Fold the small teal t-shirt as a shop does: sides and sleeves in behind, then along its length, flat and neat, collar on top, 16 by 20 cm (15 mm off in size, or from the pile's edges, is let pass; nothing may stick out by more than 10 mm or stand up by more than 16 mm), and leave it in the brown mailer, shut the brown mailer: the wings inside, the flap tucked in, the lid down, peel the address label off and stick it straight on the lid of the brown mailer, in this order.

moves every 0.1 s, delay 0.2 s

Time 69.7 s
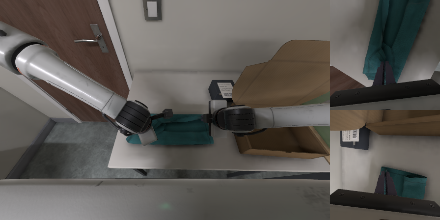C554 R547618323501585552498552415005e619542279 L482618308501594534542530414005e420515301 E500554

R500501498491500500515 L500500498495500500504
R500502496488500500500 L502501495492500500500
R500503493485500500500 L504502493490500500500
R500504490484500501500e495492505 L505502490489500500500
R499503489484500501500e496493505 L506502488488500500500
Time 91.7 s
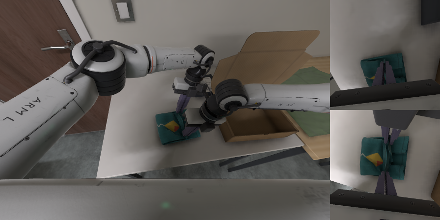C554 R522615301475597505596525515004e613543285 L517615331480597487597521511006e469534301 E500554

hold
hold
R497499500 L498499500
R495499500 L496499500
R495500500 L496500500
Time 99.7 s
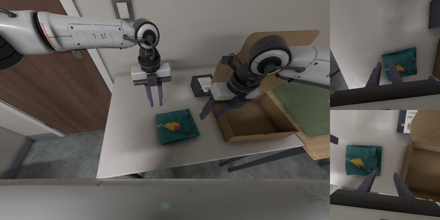C554 R547597314490599508599508514064e621533276 L484598328504599491599498513028e417520301 E500554

R505499508 L466499495
R503500505500500500503 L469500495
R502500503 L471500496
R502500502 L474500497
R502500502 L484500498
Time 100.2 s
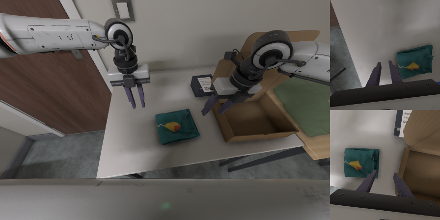C554 R549597317489599507599510514064e622533276 L468597326502599490599499514028e402520295 E500554

L495500499500500501500
hold
hold
hold
hold
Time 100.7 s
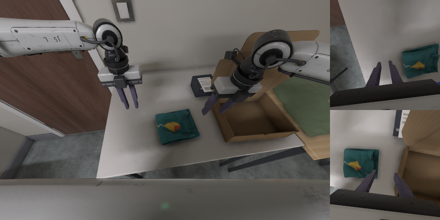C554 R549597318489599507599509514067e622533275 L464597325501599490599500513028e399520293 E500554

L500500500 B499500504
B497500510
B496500518
B494500525
L499500500 B492500532
R499500500 B490500539
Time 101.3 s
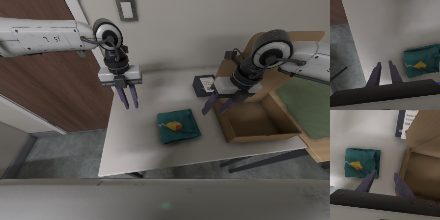C554 R549597318489599508599509514067e621533276 L464597325501599490599500514028e399520292 E500554

B488499546
B487499552
B486499557
B485499562
L499500500 B483499567
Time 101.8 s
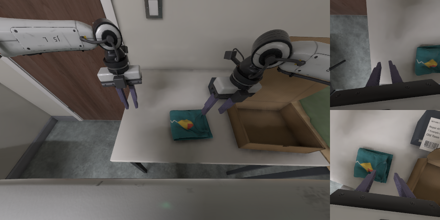C554 R549597318489599507599509514067e620533278 L464597325501599490599500514028e397520290 E500554

B482499572
R499500500 B481499575
B481499578
B480498581
B479498582
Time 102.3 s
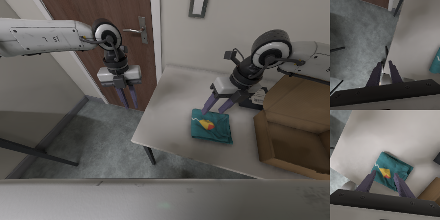C554 R549597318489599507599509514067e622533276 L464597325501599490599500514028e399520293 E500554

L500500499 B479498583
B479499584
B480499584
B480498582
B480498580
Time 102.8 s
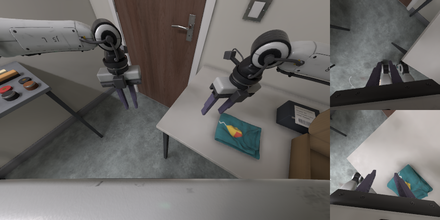C554 R549597318490599507599509514067e622533276 L464597325501599490599500514028e399520293 E500554

B480499578
B481499576
B482499573
B483499568
B484499563
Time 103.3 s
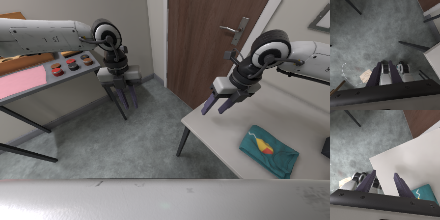C554 R549597318490599507599509514067e620533278 L464597325501599490599500514028e397520289 E500554

B486499558
R501500500 B487499553
Re500495499 L501500501 B488499547
B490500540
B492500533
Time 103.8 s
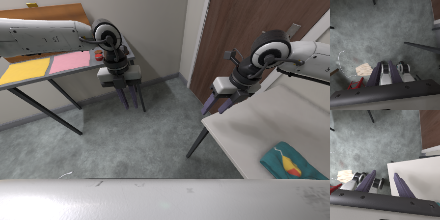C554 R549597318490599507599509514067e621532277 L464597325501599490599500514028e398520291 E500554

R500500500 B494500526
B495500520
B497500512
R501500500 L501500500 B498500505
B493500501
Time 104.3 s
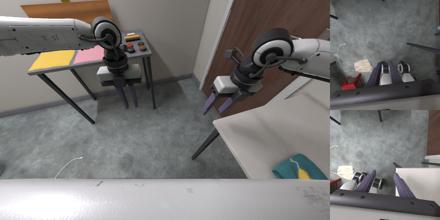C554 R549596318490599507599509514067e622531276 L464596325501599490599500514028e399520293 E500554

B481500500
B467500500
B455500500
B446500500
R500500499 B440500501
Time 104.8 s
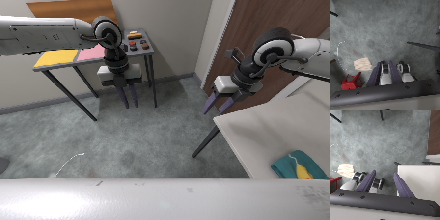C554 R550596318489599507599509514067e622531272 L464596325501599490599500514028e399519290 E500554

B438500501
B439500501
B444500501
B451500501
B461500500
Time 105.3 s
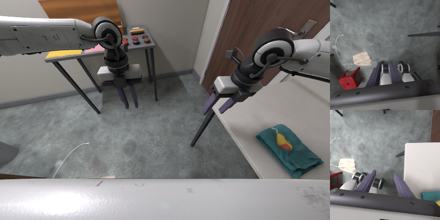C554 R550596318489599508599509514067e622531276 L464596325501600490599500513028e399520294 E500554

L500501501 B472500500
B486500500
B497500498
B502500492
B501500485
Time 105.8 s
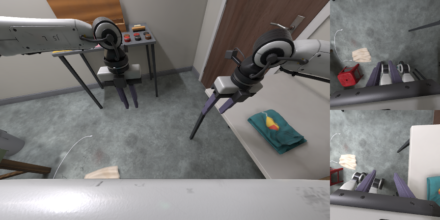C554 R550596318489599508599509514067e622531276 L464596325501600490599500514028e400520294 E500554

B500500477
B499500469
R501500500 B499500462
L501500501 B500500455
B500500449
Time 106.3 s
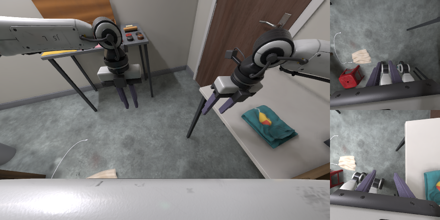C554 R550596318489599507599509514067e622531275 L464596325501599490599500514028e400520293 E500554

L501500500 B500500443
B500500437
B500500432
B500500428
L500500500500501500500 B500500425
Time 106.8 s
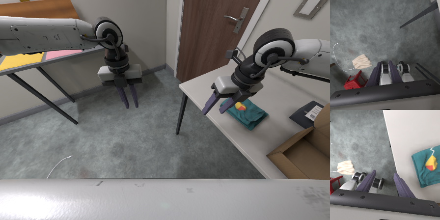C554 R550596318489599508599509514067e624531272 L464596325501599490599500514028e402520296 E500554

B500500422
R501500499 B500500420
B500500418
B500500417
B500500417
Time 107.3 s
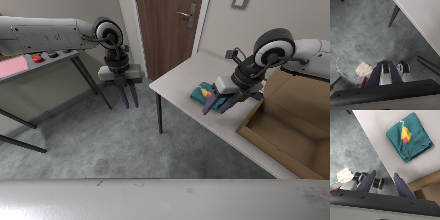C554 R550596318489599508599510514067e624531271 L464596325501599490599500513028e402520297 E500554

B500500417
B500500418
B500500421
B500500424
L500500500 B500500427
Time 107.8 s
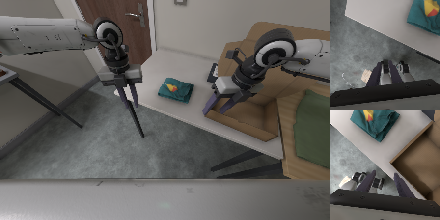C554 R550596317489599508599510514067e624531271 L464596325501599490599501513028e402520297 E500554

B500500431
B500500436
R499500501 B500500442
B500500447
B500500453
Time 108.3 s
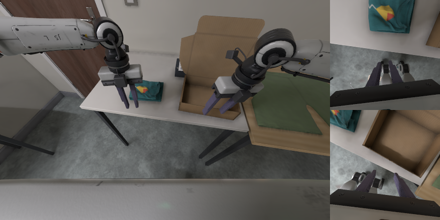C554 R550596318489599508599510514067e623531272 L464596325501599490599501513028e402520296 E500554

B500500460
L499500500 B500500468
L499500500500499500500 B500500475
R499500500 B500500482
L499500500 B500500490
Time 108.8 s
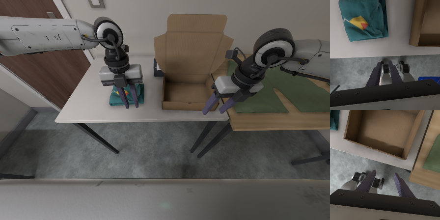C554 R550596318489599508599510514067e623531274 L464596325501599490599501513028e400520294 E500554

B502500497
B511500500
B524500500
B538500500
B549500500
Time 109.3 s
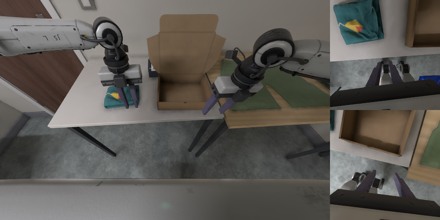C554 R550596318489599508599509514067e622531278 L464596325501600490599501513028e400520296 E500554

B557500499
B560500499
B560500500
B555500500
L500500499 B547500500
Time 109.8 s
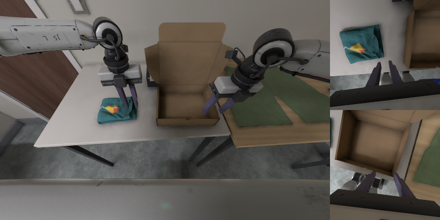C554 R550596318489599508599509514067e622531278 L464596325501599490599501514028e400520297 E500554

B536500500
B523500500
B509500500
hold
hold
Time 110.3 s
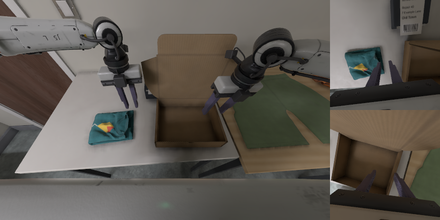C555 R550596318489599507599509514067e622531275 L464597325501599489599501513028e400520293 E500554

R499500500500500500496 L488500496500507499503 B501500500
R498501501500500500493 L476501494501515498505
R495500500 L471500493501518497500
R493499499500500500490 L473499492501518497507
R491500500 L474500492501518498500
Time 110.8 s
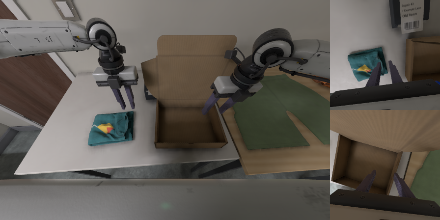C554 R549596318489599507599509514067e622531276 L457597323501600490600498499028e392521288 E500554

R490500501 L475501493501518498500
R488500500499500500495 L477500493501518498500
R486500499499500500494 L478499493501518498503
R484500500 L478500494501518498500
R483500500500500500497 L479501494501517498500
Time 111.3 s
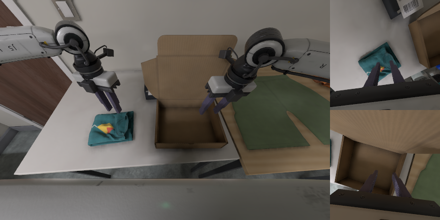C554 R543596318489599506599510514051e618531281 L443596319503600492592494462038e381523278 E500554

R481500500 L480500494501517498500
R480500500500500499497 L482500495501518498504
R479500500 L483500495501518498500
R478500500499500500500 L484500495501518498500
R476500500 L484500496502518498500
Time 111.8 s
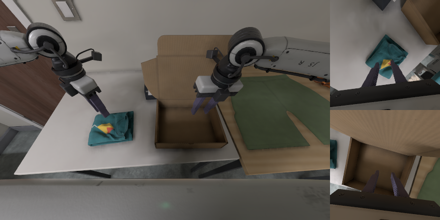C554 R533596318491599506599508514045e609530288 L433596316505600493577492436042e374526269 E500554

R475500500 L485500496502518498500e492499485
R475500500 L487500496501518498500
R475500500499500500497e478495513 L488500497501518498500
R474500500499500500497 L489501497502517499500
R472500500 L489501497502517499500
